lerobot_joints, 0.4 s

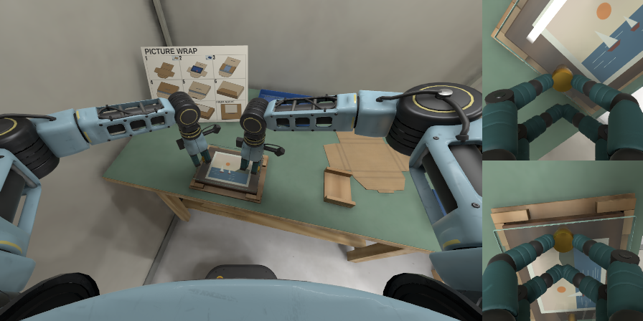R joints 93 19 -109 91 92 -71 -91, 462 -36 66, 0 0 -100, -95 31 0, 16, tips 19 -15 130, 19 17 131, -19 5 126, -19 -5 126. L joints 84 38 -98 94 84 -79 87, 488 146 66, 0 0 -100, -87 -50 0, 16, tips 18 16 130, 19 -16 131, -19 -5 126, -19 5 126. Torso joints 772. Base. Head 0 55. Camera 126 0 581, 57 0 -82, 0 -100 0
{"right_j1.pos": 92.7, "right_j2.pos": 19.0, "right_j3.pos": -109.4, "right_j4.pos": 90.7, "right_j5.pos": 92.5, "right_j6.pos": -71.3, "right_j7.pos": -90.8, "right_grip.pos": 14, "right_thumb_x.pos": 19.2, "right_thumb_y.pos": -15.1, "right_thumb_z.pos": 130.0, "right_index_x.pos": 18.6, "right_index_y.pos": 16.9, "right_index_z.pos": 131.2, "right_middle_x.pos": -18.6, "right_middle_y.pos": 4.8, "right_middle_z.pos": 126.0, "right_ring_x.pos": -18.6, "right_ring_y.pos": -4.6, "right_ring_z.pos": 126.1, "left_j1.pos": 83.7, "left_j2.pos": 37.7, "left_j3.pos": -98.0, "left_j4.pos": 94.3, "left_j5.pos": 84.0, "left_j6.pos": -78.8, "left_j7.pos": 87.4, "left_grip.pos": 14, "left_thumb_x.pos": 18.3, "left_thumb_y.pos": 15.6, "left_thumb_z.pos": 129.8, "left_index_x.pos": 18.6, "left_index_y.pos": -16.4, "left_index_z.pos": 130.5, "left_middle_x.pos": -18.6, "left_middle_y.pos": -4.7, "left_middle_z.pos": 125.8, "left_ring_x.pos": -18.6, "left_ring_y.pos": 4.6, "left_ring_z.pos": 125.9, "t1.pos": 772.0, "forward.pos": 0.0, "left.pos": 0.0, "turn_left.pos": 0.0, "pan.pos": 0.1, "tilt.pos": 55.1}

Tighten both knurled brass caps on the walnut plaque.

{"right_j1.pos": 93.5, "right_j2.pos": 20.5, "right_j3.pos": -110.5, "right_j4.pos": 89.3, "right_j5.pos": 93.6, "right_j6.pos": -70.5, "right_j7.pos": -31.6, "right_grip.pos": 1, "right_thumb_x.pos": 18.5, "right_thumb_y.pos": 16.3, "right_thumb_z.pos": 111.6, "right_index_x.pos": 18.6, "right_index_y.pos": -29.1, "right_index_z.pos": 95.7, "right_middle_x.pos": -18.6, "right_middle_y.pos": -26.3, "right_middle_z.pos": 101.0, "right_ring_x.pos": -18.6, "right_ring_y.pos": 26.4, "right_ring_z.pos": 101.1, "left_j1.pos": 85.2, "left_j2.pos": 34.9, "left_j3.pos": -99.6, "left_j4.pos": 88.5, "left_j5.pos": 86.2, "left_j6.pos": -77.6, "left_j7.pos": 21.8, "left_grip.pos": 1, "left_thumb_x.pos": 18.4, "left_thumb_y.pos": -17.1, "left_thumb_z.pos": 110.3, "left_index_x.pos": 18.6, "left_index_y.pos": 28.1, "left_index_z.pos": 95.8, "left_middle_x.pos": -18.6, "left_middle_y.pos": 26.7, "left_middle_z.pos": 100.9, "left_ring_x.pos": -18.6, "left_ring_y.pos": -27.5, "left_ring_z.pos": 99.8, "t1.pos": 771.7, "forward.pos": 0.0, "left.pos": 0.0, "turn_left.pos": 0.0, "pan.pos": 0.1, "tilt.pos": 54.9}
